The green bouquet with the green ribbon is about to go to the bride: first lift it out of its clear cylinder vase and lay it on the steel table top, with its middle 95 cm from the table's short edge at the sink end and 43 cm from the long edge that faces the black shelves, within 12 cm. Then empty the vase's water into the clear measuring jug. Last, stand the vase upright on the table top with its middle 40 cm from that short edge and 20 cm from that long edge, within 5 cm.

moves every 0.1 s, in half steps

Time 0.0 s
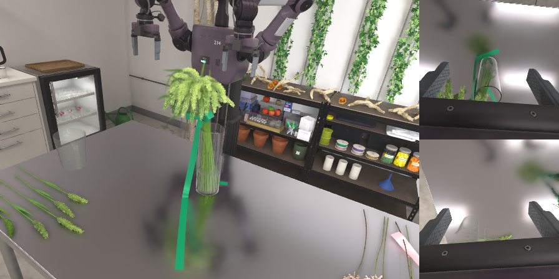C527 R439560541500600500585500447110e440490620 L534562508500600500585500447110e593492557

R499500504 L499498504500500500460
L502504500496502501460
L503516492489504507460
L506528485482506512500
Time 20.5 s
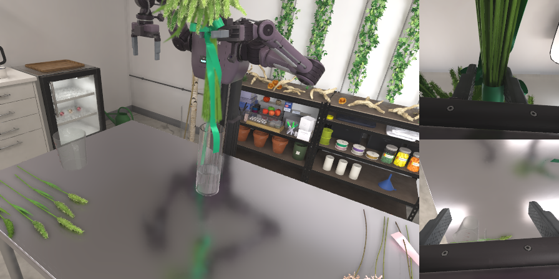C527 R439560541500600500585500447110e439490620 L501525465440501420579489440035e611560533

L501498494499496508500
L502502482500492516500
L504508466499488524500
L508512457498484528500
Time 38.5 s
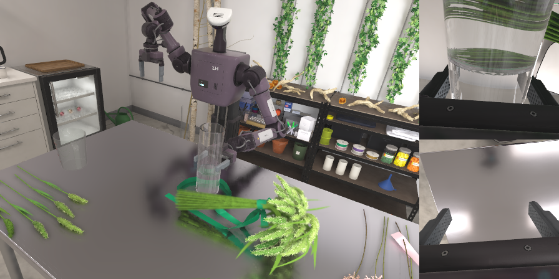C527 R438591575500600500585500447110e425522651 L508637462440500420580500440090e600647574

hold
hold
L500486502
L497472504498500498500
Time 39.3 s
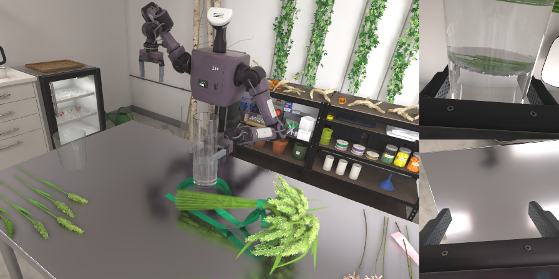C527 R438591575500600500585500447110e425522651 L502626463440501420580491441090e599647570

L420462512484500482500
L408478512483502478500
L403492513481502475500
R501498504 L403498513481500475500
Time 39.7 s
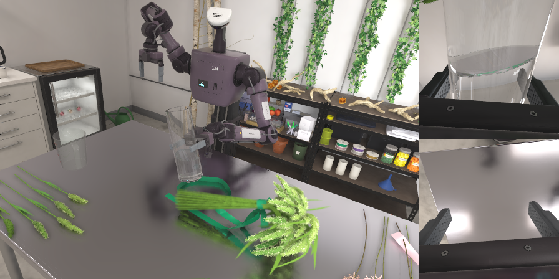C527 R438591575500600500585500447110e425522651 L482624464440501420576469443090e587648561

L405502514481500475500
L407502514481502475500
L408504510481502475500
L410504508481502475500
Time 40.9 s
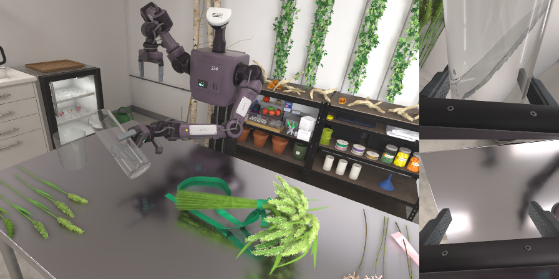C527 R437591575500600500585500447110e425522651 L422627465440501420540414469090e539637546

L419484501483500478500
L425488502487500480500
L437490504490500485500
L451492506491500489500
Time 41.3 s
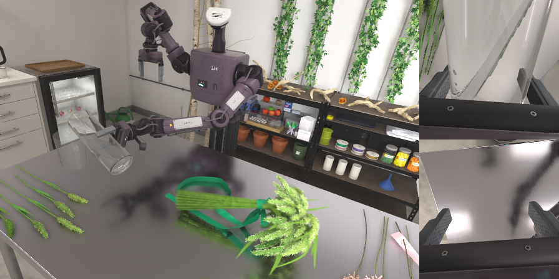C527 R437591575500600500585500447110e425522651 L406626464440502420529407477090e522626546

L465492507493502491500
L479492505495502495500
L491492505496500497500
hold
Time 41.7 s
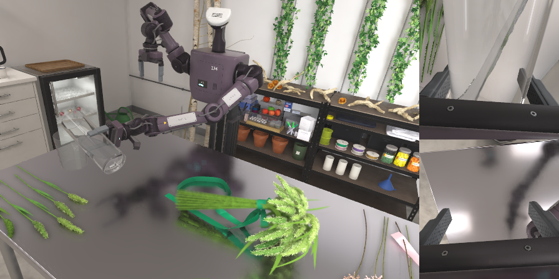C527 R437591575500600500585500447110e425522651 L401627464440502420526406479090e514620549

hold
hold
hold
L506492503496500497500
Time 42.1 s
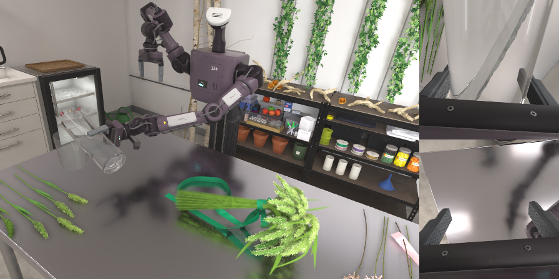C527 R437591575500600500585500447110e425522651 L401626465440502420526406479090e514620549

hold
L505490505
hold
hold
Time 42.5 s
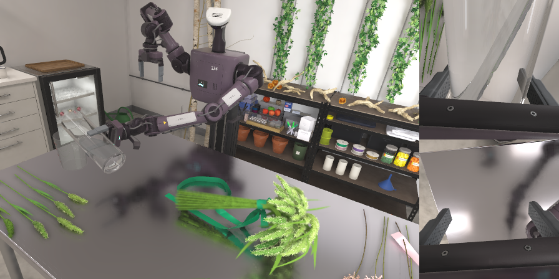C527 R437591575500600500585500447110e425522651 L401626465440501420525405479090e514620549

hold
hold
hold
hold
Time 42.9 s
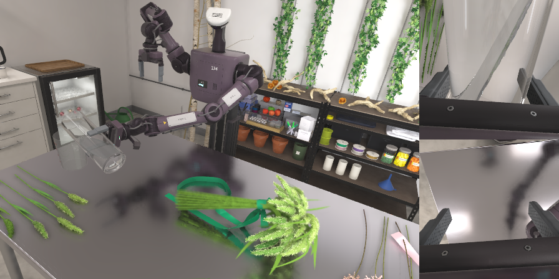C527 R437591575500600500585500447110e425522651 L401626465440501420525405479090e514620549

L506490503498500498500
hold
hold
hold
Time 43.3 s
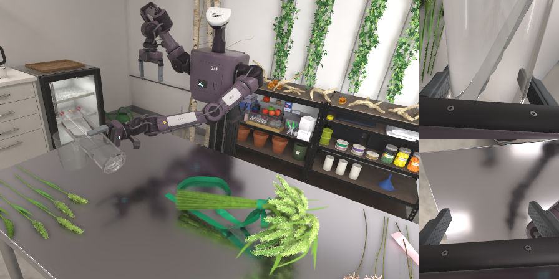C527 R437591575500600500585500447110e425522651 L401626465440502420525405479090e514620549

hold
hold
hold
hold
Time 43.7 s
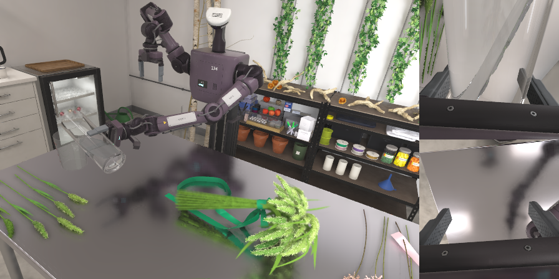C527 R437591575500600500585500447110e425522651 L401626464440502420525405479090e514620549

hold
L505488505495500495500
L507484505493500493500
L507480505493500491500
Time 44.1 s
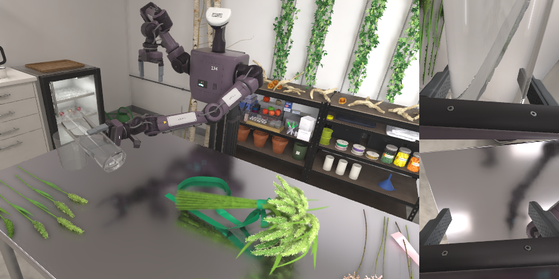C527 R437591575500600500585500447110e425522651 L401625465440502420522404482090e515620548

L507482505493502491500
L505482505493502491500
L508484503493500493500
L506484503493500495500
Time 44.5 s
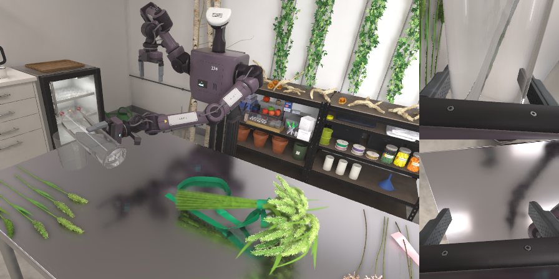C527 R437591575500600500585500447110e425522651 L402623465440502420517402486090e516620547

L506486503495500495500
L506486503497500496500
L506486503497500496500
L506486503495500495500
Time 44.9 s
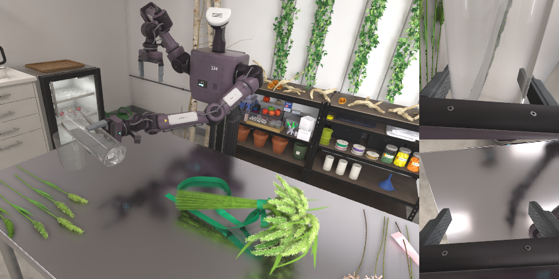C527 R437591575500600500585500447110e425522651 L401622465440502420513402488090e516619546

L506484503495500495500
L506484503497500496500
L506486503497500496500
L508486503495500495500
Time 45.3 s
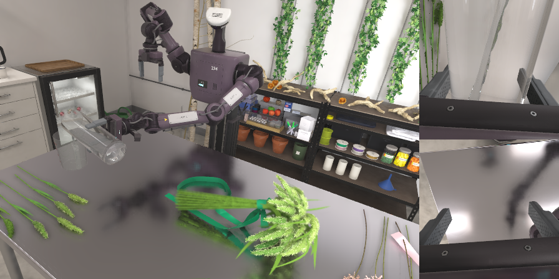C527 R437591575500600500585500447110e425522651 L401621465440502420511401490090e517619546

L508486503495500495500
L506486503497500496500
L503486504497500496500
L503486504495500495500
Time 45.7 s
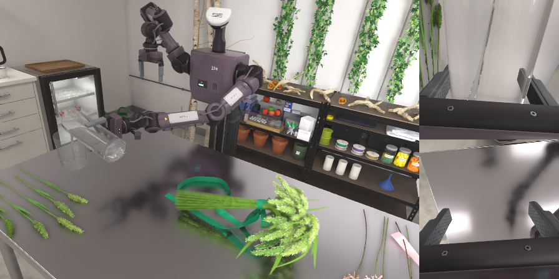C527 R437591575500600500585500447110e425522651 L402620465440502420507401492090e517619545

L505486505495500495500
L506486503497500496500
L506486503497500496500
L506486503497500496500
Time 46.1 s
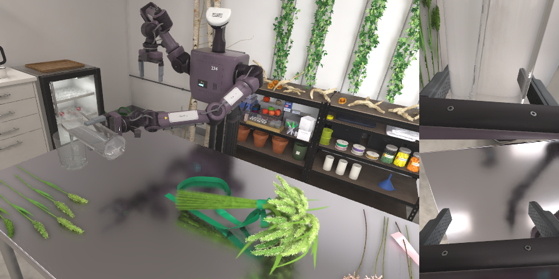C527 R437591575500600500585500447110e425522651 L402618465440502420504400495090e517618544

L503488504496500497500
L503488504496500497500
L503488504495500495500
L504484503495500495500
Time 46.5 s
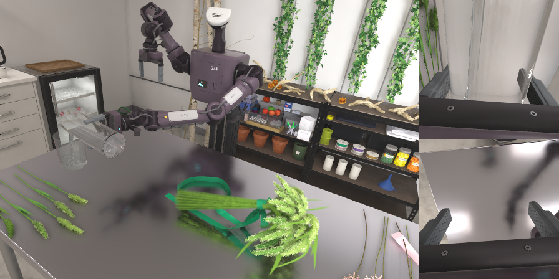C527 R437591575500600500585500447110e425522651 L401617465440502420501400497090e517617544

L506486503497500496500
L505486505497500496500
L503488504497500496500
L504486503497500496500
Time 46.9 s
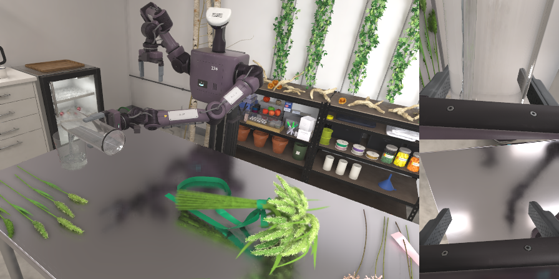C527 R437591575500600500585500447110e425522651 L401616465440502420498400499090e517617543

L503486504497500496500
L503484504495500495500
L501484504493500493500
L501480504493500491500
